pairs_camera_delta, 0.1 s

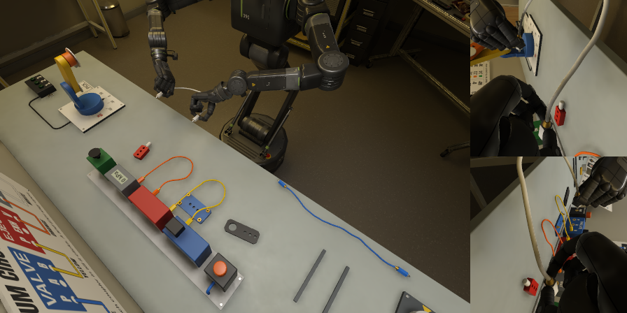R -315 -255 1003, -44 85 28, 77 52 -37, 3, tips 17 34 106, 19 59 108, 6 46 62, -10 43 56, -22 42 51. L -149 -143 923, -44 86 27, 77 52 -37, 2, tips 17 -35 106, 18 -60 108, 6 -45 63, -11 -44 55, -22 -42 50. Base. Camera 796, -1 -57 -82

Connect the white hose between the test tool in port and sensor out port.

R: position x=+2 y=-4 z=+0 rotation rx=-0.1 ry=-0.1 rz=+0.0 grip=-3 thumb thumb_x=+1 thumb_y=+10 thumb_z=-6 index index_x=+1 index_y=-9 index_z=-5 middle middle_x=+0 middle_y=+0 middle_z=+0 ring ring_x=+0 ring_y=+0 ring_z=-1 little little_x=+1 little_y=+0 little_z=-1 | L: position x=+2 y=-4 z=+0 rotation rx=-0.1 ry=+0.0 rz=+0.0 grip=-2 thumb thumb_x=+1 thumb_y=-10 thumb_z=-6 index index_x=+2 index_y=+9 index_z=-4 middle middle_x=+0 middle_y=+0 middle_z=+0 ring ring_x=+0 ring_y=+0 ring_z=+0 little little_x=+0 little_y=+0 little_z=+0 | base forward=+17 left=+0 turn_left=+0.0
